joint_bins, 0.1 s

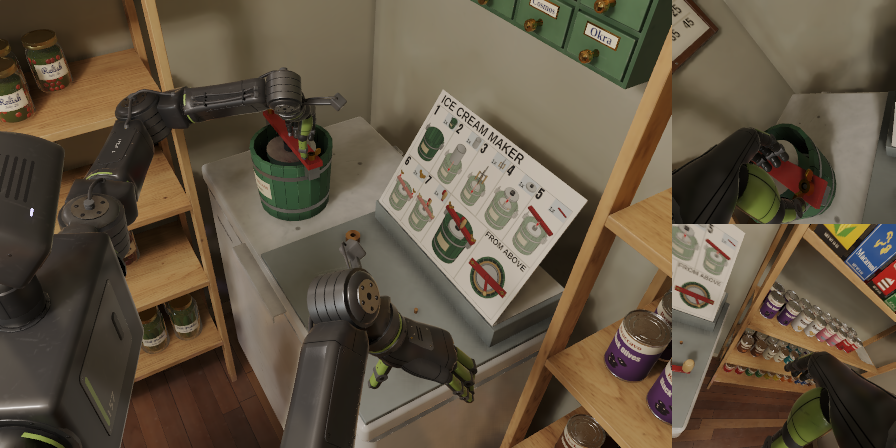R joints 101 25 -76 98 -113 95 -111, 523 -52 1147, 0 0 -100, 100 0 0, 96, tips 15 -12 123, 21 106 124, 4 106 125, -13 107 122, -28 104 102. L joints 83 89 -69 100 54 -101 81, 387 600 1078, 0 0 -100, -21 -98 0, 50, tips 18 -13 125, 21 -78 125, 4 -78 125, -13 -78 122, -27 -80 109. Torso joints 439. Base. Camera 384 -481 1852, 5 72 -69, 100 -7 0

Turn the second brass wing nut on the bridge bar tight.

128 128 128 128 128 128 128 255 128 128 128 128 128 128 128 128 128 128 128 128 128 128 128 127 127 128 121 127 134 120 131 127 128 128 128 128 128 128 128 128 128 128 128 128 128 128 128 128 128 128
